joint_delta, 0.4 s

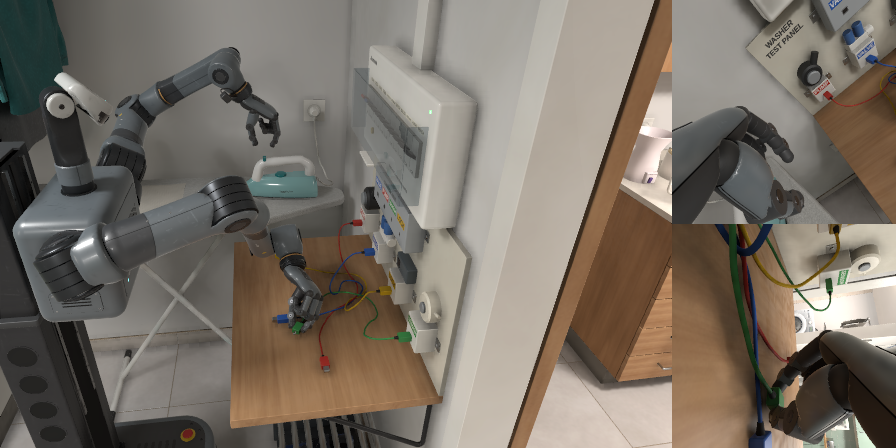R joints 112 16 -120 94 101 -102 120, 496 -91 18, -37 -57 -73, 71 -68 17, 4, tips 15 32 123, 25 60 124, 6 44 72, -13 40 64. L joints 147 120 -115 111 -86 87 -162, 440 360 316, -4 7 -100, -100 -3 4, 18, tips 16 -23 124, 26 -71 125, 6 -43 75, -13 -40 67. Torso joints 594. Base. Camera 420 -981 815, 15 85 -50, 99 -16 3

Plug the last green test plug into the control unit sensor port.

R551520527545479493471496t503510497i499490497m500500496r500500496 L501501501502500502501501t500500500i500499500m500500500r500500499 B500500500
